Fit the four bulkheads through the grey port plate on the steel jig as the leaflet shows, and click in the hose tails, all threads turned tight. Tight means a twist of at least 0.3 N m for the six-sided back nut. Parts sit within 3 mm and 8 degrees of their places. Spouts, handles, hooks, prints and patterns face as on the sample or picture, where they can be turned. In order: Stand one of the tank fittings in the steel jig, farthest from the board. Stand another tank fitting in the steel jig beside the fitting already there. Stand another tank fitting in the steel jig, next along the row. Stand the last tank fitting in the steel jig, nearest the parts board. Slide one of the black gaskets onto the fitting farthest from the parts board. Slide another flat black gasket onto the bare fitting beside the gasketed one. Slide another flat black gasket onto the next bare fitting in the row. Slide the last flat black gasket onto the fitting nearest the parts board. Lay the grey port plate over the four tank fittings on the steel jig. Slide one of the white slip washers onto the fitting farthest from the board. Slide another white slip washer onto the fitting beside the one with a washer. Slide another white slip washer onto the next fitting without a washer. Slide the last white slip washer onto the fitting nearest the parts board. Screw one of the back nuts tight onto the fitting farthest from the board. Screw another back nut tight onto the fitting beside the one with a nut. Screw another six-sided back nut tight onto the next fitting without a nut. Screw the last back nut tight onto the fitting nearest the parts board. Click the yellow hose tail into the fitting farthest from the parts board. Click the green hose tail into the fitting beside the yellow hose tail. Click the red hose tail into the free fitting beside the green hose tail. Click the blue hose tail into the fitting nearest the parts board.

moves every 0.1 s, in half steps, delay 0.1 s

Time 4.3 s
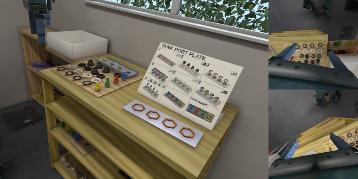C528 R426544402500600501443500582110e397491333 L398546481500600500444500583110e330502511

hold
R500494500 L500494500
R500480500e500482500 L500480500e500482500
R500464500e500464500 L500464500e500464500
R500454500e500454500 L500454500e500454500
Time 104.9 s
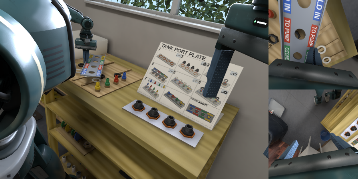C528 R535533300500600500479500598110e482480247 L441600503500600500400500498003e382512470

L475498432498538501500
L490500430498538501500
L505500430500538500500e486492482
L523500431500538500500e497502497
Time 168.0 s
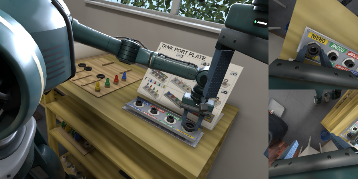C528 R535533300500600501479499598110e482480247 L569610395501600500414501551043e500553427

L498500501500612500500
L498500501501612502500
L498500501501612502500
L498500501501612502500
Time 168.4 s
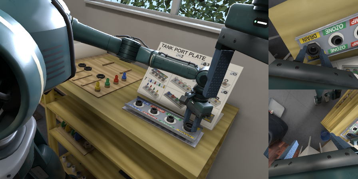C528 R535533300500600501479499598110e482480247 L569610395501600500477501597043e500551427

L498500501500612500500
L498500501500612500500e502490504
L498500501502610499500
L498500501503610501500
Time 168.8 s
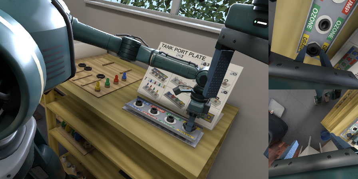C528 R535533300500600501479499598110e482480247 L569610395501600499554500584043e500550428

L498500501503612501500
L498500501500612500500
L499498503500612500500
L499498503500612500500e503488503
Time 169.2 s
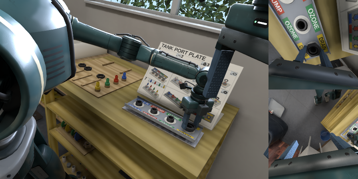C528 R535533300500600501479499598110e482480247 L569610395501600499598499519043e500549428

L499500503502612499500
L501500502502612499500
L501500502502612499500
L501498502502610499500
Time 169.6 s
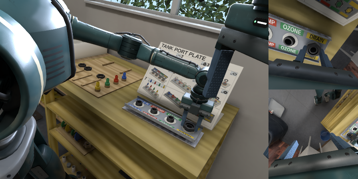C528 R535533300500600501479499598110e482480247 L568611395500600499582499442043e501548428

L501498502502610499500
L501498502502612499500
L501498502502610499500e503490501
L501498502500576500500
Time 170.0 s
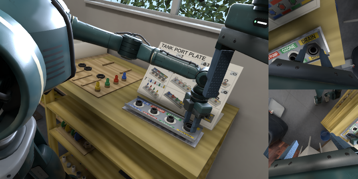C528 R535533300500600501479499598110e482480247 L568611395500600500515500401043e501548428

L500498500500532500500
hold
hold
L500498500500500500512
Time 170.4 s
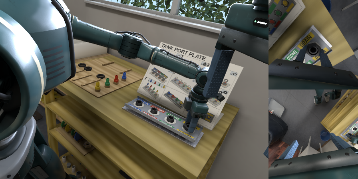C528 R535533300500600501479499598110e482480247 L568611395500600500492500400043e501547428

hold
hold
hold
L500502500500484500500
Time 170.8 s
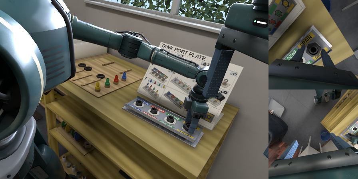C528 R535533300500600501479500598110e482480247 L568610395500600500492500400055e501547428

L500502500500442500500
L500500500500406500500
L500500500500392500500
L500500500500390500500e500498500
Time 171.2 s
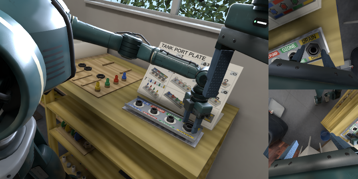C528 R535533300500600501479500598110e482480247 L568610395500600500537500407055e501547428

L500500500500388500500
L500500500500388500500
L500502500498388501500
L500500500498388501500
